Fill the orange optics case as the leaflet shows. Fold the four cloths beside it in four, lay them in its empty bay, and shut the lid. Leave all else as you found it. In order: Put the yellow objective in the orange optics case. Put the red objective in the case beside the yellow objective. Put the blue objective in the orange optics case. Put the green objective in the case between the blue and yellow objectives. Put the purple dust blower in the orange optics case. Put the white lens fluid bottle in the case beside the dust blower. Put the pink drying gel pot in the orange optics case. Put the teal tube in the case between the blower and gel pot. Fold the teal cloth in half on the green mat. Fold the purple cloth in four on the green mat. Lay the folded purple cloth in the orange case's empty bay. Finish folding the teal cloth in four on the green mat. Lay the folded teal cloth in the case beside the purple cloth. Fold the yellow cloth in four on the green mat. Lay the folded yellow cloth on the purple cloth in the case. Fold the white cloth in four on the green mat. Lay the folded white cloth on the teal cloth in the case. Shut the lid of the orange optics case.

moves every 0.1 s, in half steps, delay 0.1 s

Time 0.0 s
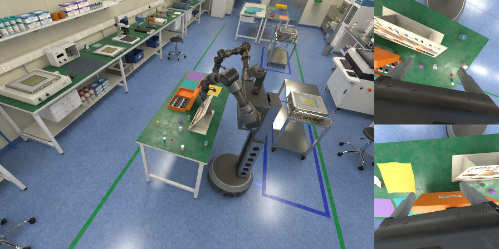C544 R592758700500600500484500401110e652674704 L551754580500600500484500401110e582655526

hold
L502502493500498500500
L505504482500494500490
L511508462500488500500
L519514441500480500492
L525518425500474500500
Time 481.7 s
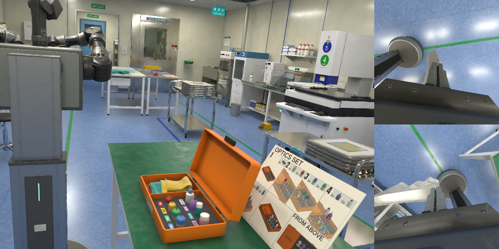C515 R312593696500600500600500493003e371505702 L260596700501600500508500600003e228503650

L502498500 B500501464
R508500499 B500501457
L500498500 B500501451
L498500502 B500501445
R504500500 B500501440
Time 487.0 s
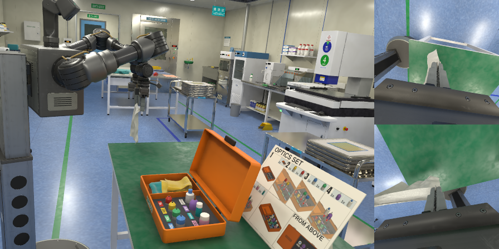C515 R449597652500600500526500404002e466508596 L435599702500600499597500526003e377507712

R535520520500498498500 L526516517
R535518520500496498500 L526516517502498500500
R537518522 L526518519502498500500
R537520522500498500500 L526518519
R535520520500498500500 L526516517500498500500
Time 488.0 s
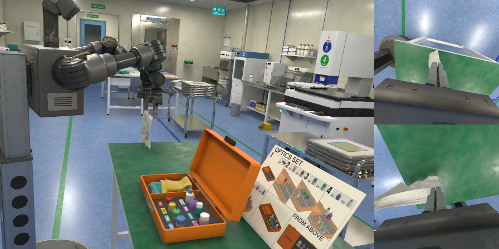C515 R466608662500600500530500405002e463518604 L447610710500600500595500530003e388518706

R467520490 L465520490500500500500
R462514486 L460512487
R460512485 L458510487
R460512485e502498498 L458510487
R460516487 L458514487
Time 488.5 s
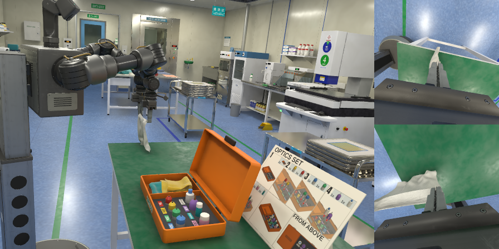C515 R457614660500600500530500405002e465521603 L438615708500600500595500530003e381521713

R462520488 L460520489
R464526488 L465524490
R467526490 L469526490
R469528490 L469528490
R469530490 L469530490
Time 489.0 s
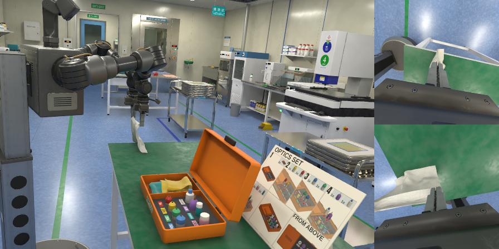C515 R447620657500600500530500405002e465524604 L428621705500600500595500530003e375523719

R471532489 L469532490
R473532491 L469532490
R473534489 L471532491
R473534491 L473532493
R473536491 L473536491
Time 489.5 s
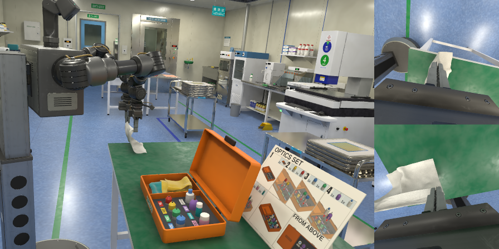C515 R440628654500600500530500405002e464530606 L420629702500600500595500530003e372528723

R475534491 L473534491
R479532490 L475532493e493516507
R481530492 L477530493e498514502
R485524496 L483522494
R492514497 L490512497
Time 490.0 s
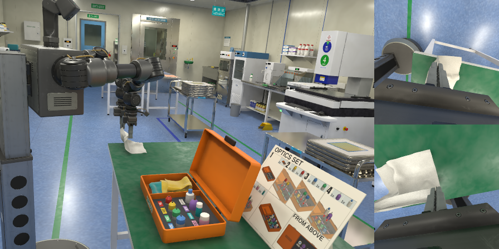C515 R433637652500600500530500405002e463537608 L413638700500600500595500530003e370534725

L494506499
L498502500
R500500498
hold
hold
hold
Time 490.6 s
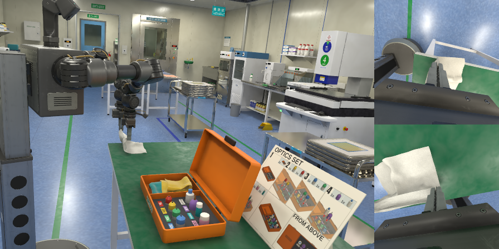C515 R432639652500600500530500405002e462539609 L412640700500600500595500530003e369535725

R502502502 L502500502
R506504503 L506504501
R514508502 L512510501
R521512504 L516514502
R523516507 L520514502
R525518509 L520516502
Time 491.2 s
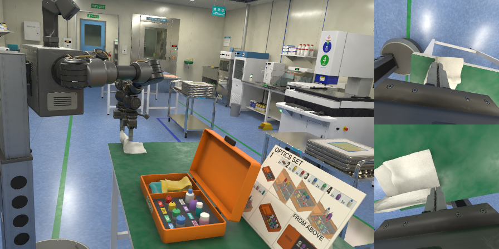C515 R434640653500600500530500405002e463540608 L414642700500600500595500530003e371537724

R525516509 L521516504
R525516509 L523518503
R527516507 L523518503
R527518507 L521516504
R527516509 L523514505
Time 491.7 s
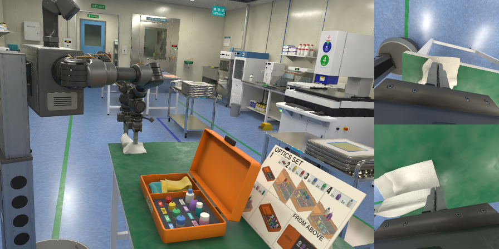C515 R442645655500600500530500405002e463543608 L420647701500600500595500530003e375541721

R525516509 L523516507
R525516509 L521516508
R527516509 L521514506
R527514509 L523514505
R527516507 L521516506
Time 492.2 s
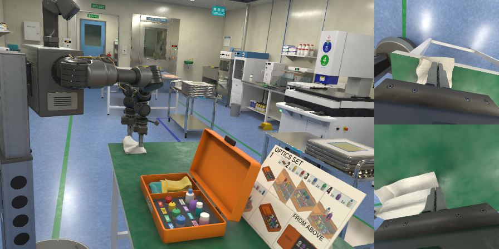C515 R449650658500600500530500405002e463547608 L426651703500600500595500530003e379544718

R521520506 L515520504
R517524504 L508522503
R508526503 L502524502
R504524502 L498522500
R500520500 L498516498
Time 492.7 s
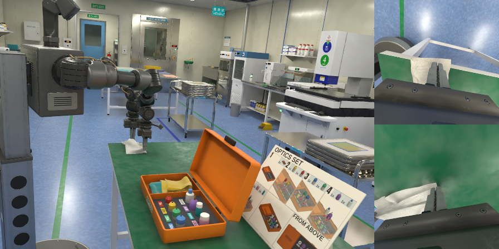C515 R454656659500600500530500405002e461551609 L429656704500600500595500530003e382549716

R500512500 L498510498
hold
hold
R500500498
hold
R500500500500500500510 L500502500500500500507
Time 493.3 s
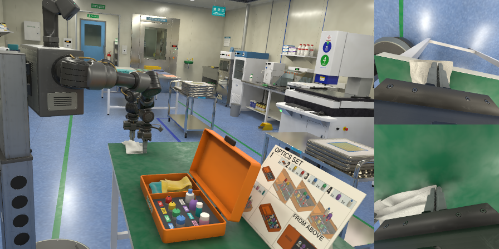C515 R454659659500600500530500405002e461554609 L429659704500600500595500530003e382551715

R502500496500500500508 L504502502
R503502494500500500516e504494498 L506502501500500500511
R503502492 L508502503
R503500492500500500515 L508502503500500500508
R503500492 L510502503
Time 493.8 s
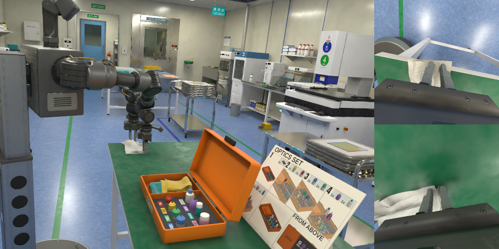C515 R454659658500600500531500405025e461553608 L430659704500600500595500530024e383551715

R503502492500500500507 L510502503500500500507
R503502492 L510502503
R503500492 L508502503500500500508
L508502503
L508500503
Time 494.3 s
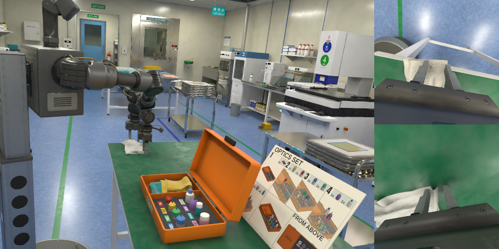C515 R455659656500600500531500405033e463552607 L432659705500600500595500530040e384552714

L506502501
hold
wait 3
L500500502
L498500504
L499500508e502494500
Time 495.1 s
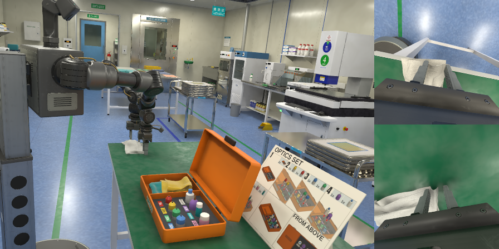C515 R455659656500600500530500405033e463552607 L433659705500600500595500530040e385552713

L497490508
L497478508500500500503
L497464508
L497460510500502500504
L495468509496510496500
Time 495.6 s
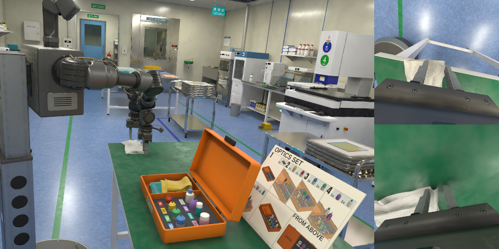C515 R455659656500600500531500405033e463552607 L433655707500600500595500530043e384548714

L493480509489518491500
L491488509484524488500
L489490511484526486500
L489492509484528486500
L489492509484528488503
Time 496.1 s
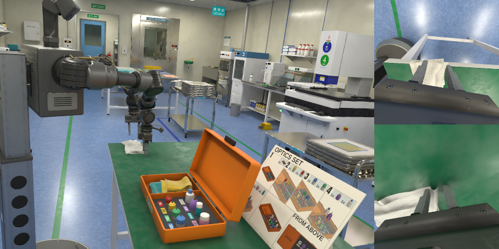C515 R455659656500600500530500405033e463552607 L431649710507599490599494514044e375544722

L489494509484528488500
L489494511484528486500
L487494510482528486500
L487492510482526486500e468512518
L489494507484526488500e477514513
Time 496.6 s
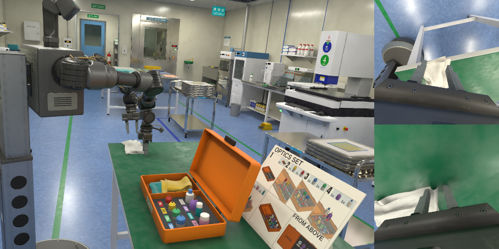C515 R455659656500600500530500405033e463552607 L428647712514595472598482490047e366544727

L491496505484528488500
L491498505484528486503
L491498505484526486500
L492500503486526486500
L494500501488526483500e494524503
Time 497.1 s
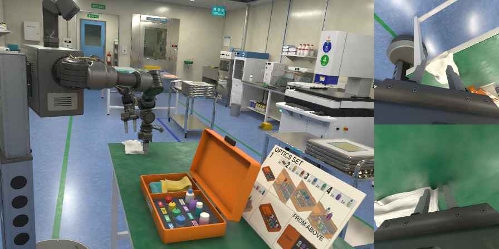C515 R455659656500600500530500405033e463552607 L425646714517588455589467470050e361547730

L494504501492526481500
L496506500493524479500
L498506500495524476500
L496508498495524474500
L498510496495524476500
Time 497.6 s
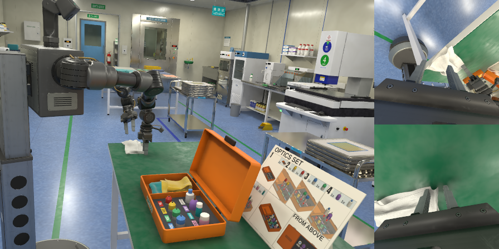C515 R455659656500600500531500405033e463552607 L424647714520580444572449453050e359552730

L500512496493524477500
L501512494493524477500
L499512494495524476500
L499512492495524476500
L499512494495524476500
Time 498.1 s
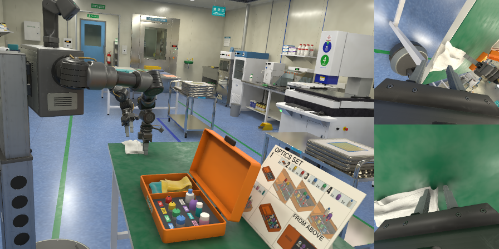C515 R455659656500600500530500405033e463552607 L423650713523572435547433442050e359557729

L499512494495522476500
L499512494496520480500
L500508496496514486500
L500504496497510490500
hold
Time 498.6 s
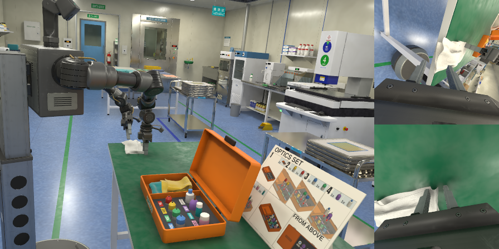C515 R455659656500600500530500405033e463552607 L423653712523565428523424439050e361563727

hold
hold
L502504498
L503512494
L507522487
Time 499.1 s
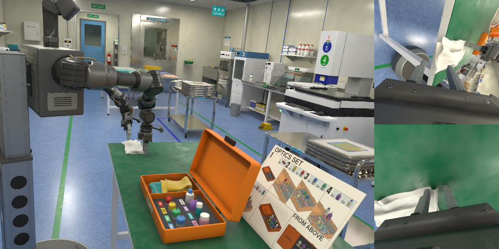C515 R455659656500600500530500405033e463552607 L423654711523564427520423439050e362564727

L508528481
L509524475
L511518473
L511508471
L510502469
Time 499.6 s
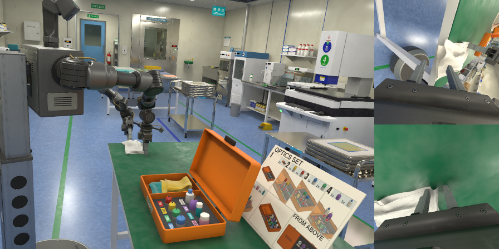C515 R455659656500600500530500405033e463552607 L426660705523564427520423439050e364569724

L509500471
L507500475
L506500481
L505500487
hold
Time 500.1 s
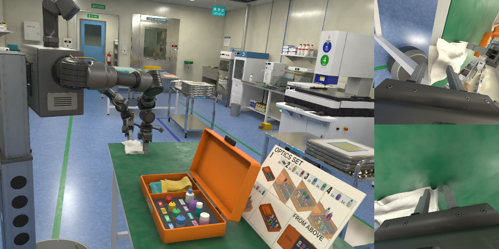C515 R455659656500600500530500405033e463552607 L428660699523564427520423439050e364569724

hold
hold
L498494502500500500492
L498488504500500500484
L498486504
L498488504500500500476
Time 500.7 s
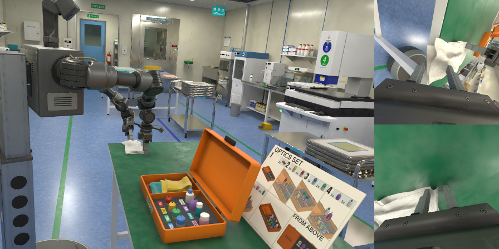C515 R455659656500600500530500405033e463552607 L428658699523564427520423439043e364568724

L498490504
L498492504
L498494502
hold
hold
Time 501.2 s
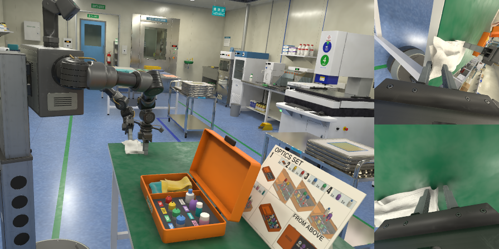C515 R455659656500600500530500405033e463552607 L427656700523564427520423439026e363566725

L500500500500500500492
hold
L500498500
hold
L500498500500500500492
L500500500
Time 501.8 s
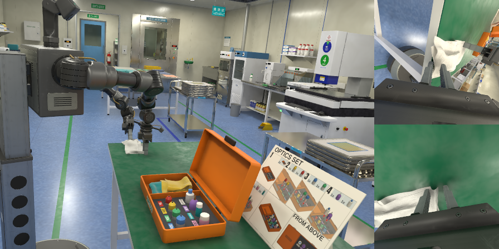C515 R455659656500600500530500405033e463552607 L427656700523564427520423439012e363565726

L500502500500500500496
L500504500
L500504500
L500504500
hold
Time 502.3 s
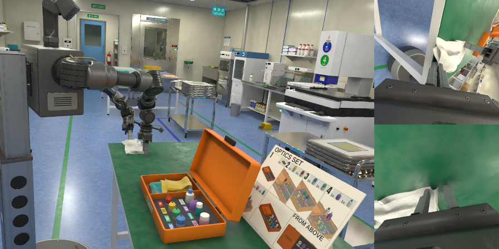C515 R455659656500600500530500405033e463552607 L427657700523564427520423439003e363566725

L500500500
L500500500500500500495
hold
L500500500
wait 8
L498498502
L499496506
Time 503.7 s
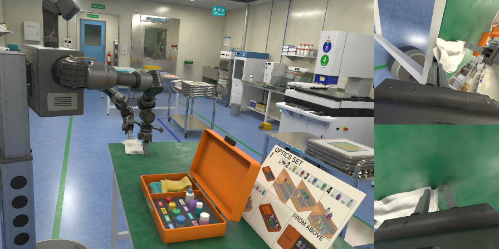C515 R455659656500600500530500405033e463552607 L427657700523564427520423439002e363566725

L497496508
L497496508
L497494508
L497494510
L497494510
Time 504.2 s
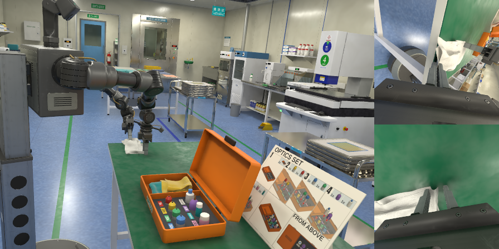C515 R455659656500600500530500405033e463552607 L427656702523564427520423439002e363565726

L497496508
L497496506
L498496504
L500496504
hold
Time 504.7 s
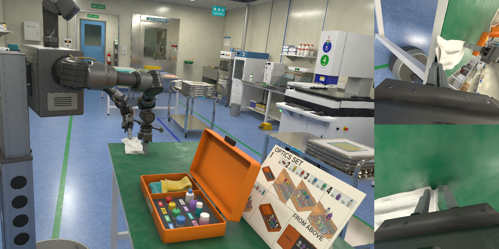C515 R455659656500600500530500405033e463552607 L426655705523564427520423439002e362565726

L500500500
hold
hold
hold
R500494498 L500498498502500500500
R500486498 L501494494506500501500
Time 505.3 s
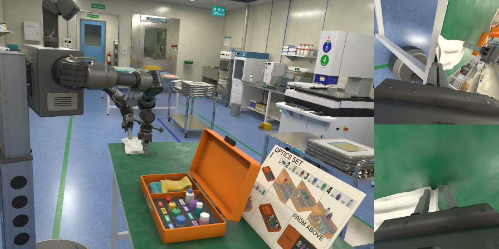C515 R455659656500600500530500405033e463552607 L426655705523564427520423439002e362565726

R500472500 L503488490513500505500
R500462496 L504482485517500506500
R501454476 L506478483519500506500
R502452449500500500503 L506478481521500506500e501462506
R506454429 L507476475523500507500e506462503
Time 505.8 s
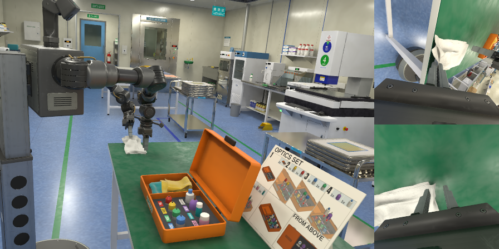C515 R455650652500600500530500405033e467546604 L427651702521574436523433429002e363556728

R506458417500500502503 L509474471527500509500e514454498
R506460411 L512472466529500511500e529448491
R506460411 L512472464532500512500e534454484
R506460411498500500500 L512470464534502512500
R506460413498500500503 L512470464533502510500
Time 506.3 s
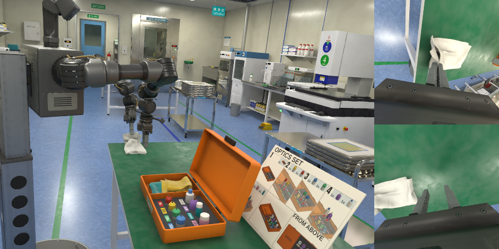C515 R457638630500600501530501405038e479535586 L430644693513590458528456415002e367545727

R504462417e525462435 L512470464531500510500
R505466425 L512472462531500510500
R504476445 L512476464533500510500
R502486468 L512482462531500510500
R500494486 L514496462525500509500
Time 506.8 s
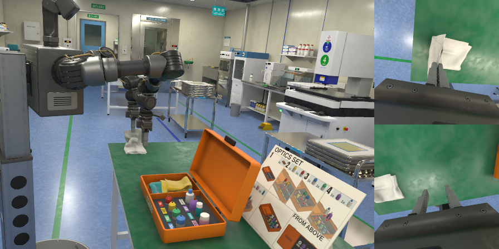C515 R458630611500600501530501405041e486527569 L433637684505599486530485406002e382533716

L515508460521500508500
L513520458519500506500
L513524458517500504500
L513524460517500504500
L513524460515500504500
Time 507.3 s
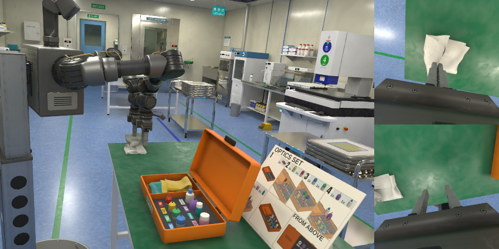C515 R458630610500600500530500405041e486526568 L437640673499600504531504405002e396533700

L512526462513500505500
L510526467508500503500
R500500500 L510528467506500501500
L511526471506500501500
L509526471506500501500e514538466
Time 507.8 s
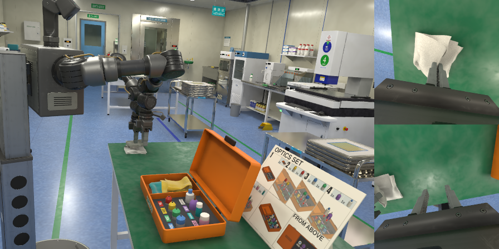C515 R458630610500600500530500405041e486526568 L440647664496599513530514406002e405539686

L509522473506500501500e511538471
L506518481e508530479
L505510489e505518487
hold
hold
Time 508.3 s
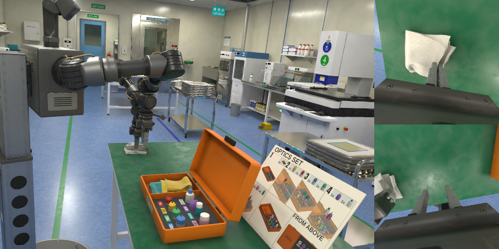C515 R458629610500600500530500405041e486526568 L442652658495599516530517406002e408547679

hold
hold
L500500498502500500510
L500500496502500500514
L501502494
L503502492500500500515
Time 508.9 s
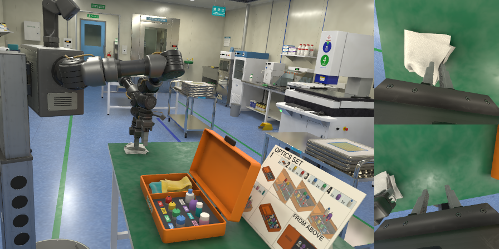C515 R458630610500600500530500405041e486526568 L442652658495598517530518406016e408547678

L503502488
L504502485500500500504
L504506485
L504508483
L506510481
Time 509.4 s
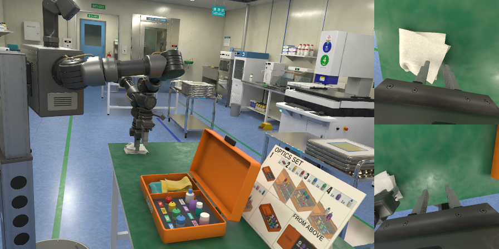C515 R458630610500600500530500405041e486526568 L443653655495598517530518406034e409549675

L506508481
L504494485496500500500
L505478487494500499500
L503462494492500497500
L498452504489500495500
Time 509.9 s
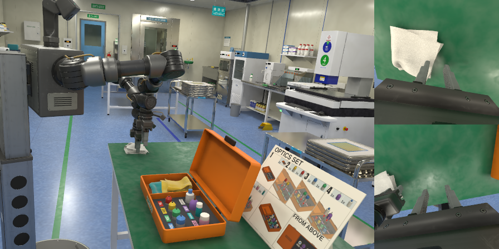C515 R458630610500600500530500405041e486526568 L444652650495599515530516406034e410549673

L491448527487500495500
L484450550490500497500
L476456571490500499500
L473460582492500499500
L472464586492500497500
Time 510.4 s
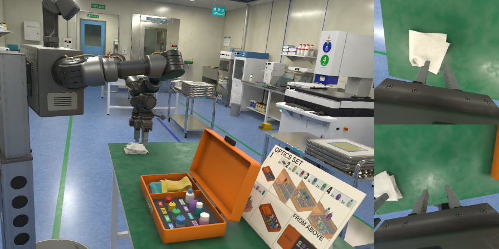C515 R458630610500600500530500405041e486526568 L441640660498600506530506405034e403539690

L470468586492500497500
L468474588e443472567
L466480591498500500500e445472559
L464486591
L464492591
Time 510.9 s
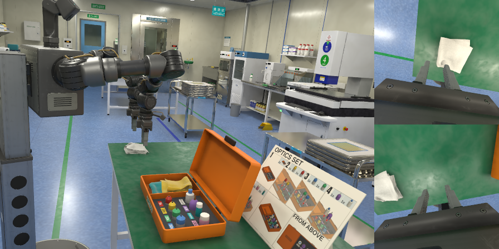C515 R458630610500600500530500405041e486526568 L433632683500600500530500405034e388531710

L463496593
L462496591
L462494591
L464494591
L466496587
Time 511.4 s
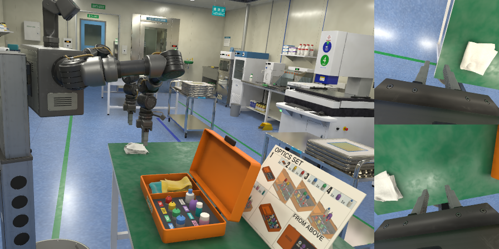C515 R458630610500600500530500405041e486526568 L423630707500600500530500405034e373529722

L469496576
L476498555
L486498534
L494498515
hold
